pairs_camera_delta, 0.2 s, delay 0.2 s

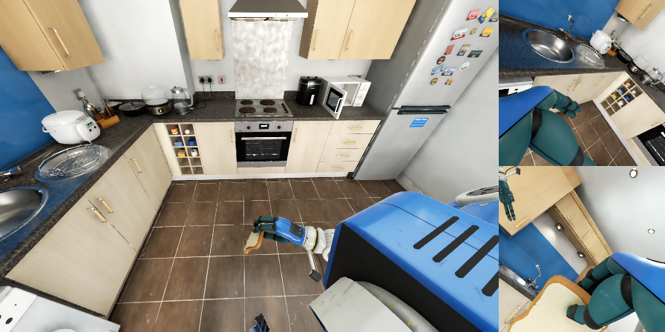R 29 208 530, -80 25 55, -51 -76 -40, 8, tips 15 35 125, 21 57 125, 4 57 126. L -470 252 262, 51 -21 83, 85 -1 -52, 96, tips 15 12 123, 21 -106 124, 4 -106 125. Base. Head -29 39. Camera 660, 0 -78 -63

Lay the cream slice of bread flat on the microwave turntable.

R: position x=+1 y=+0 z=+0 rotation rx=-0.1 ry=-0.1 rz=+0.1 grip=-1 thumb thumb_x=+0 thumb_y=+1 thumb_z=+0 index index_x=+0 index_y=+0 index_z=+0 middle middle_x=+0 middle_y=+0 middle_z=+0 | L: position x=+1 y=-1 z=+0 rotation rx=-0.1 ry=-0.1 rz=+0.1 | base forward=+47 left=-118 turn_left=-0.2 | head pan=+0.1 tilt=+0.0
